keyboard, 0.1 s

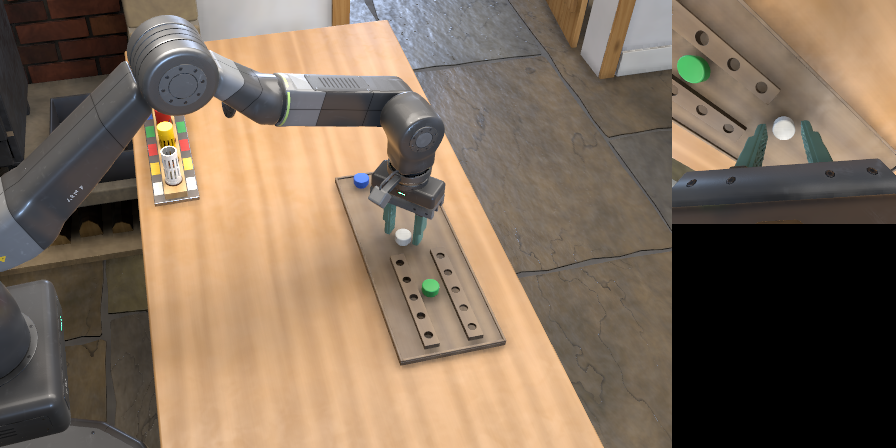R 118 1006 987, 0 100 0, -86 0 50, 41. Base. Camera 1040, 0 71 71, 100 0 0

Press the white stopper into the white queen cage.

-
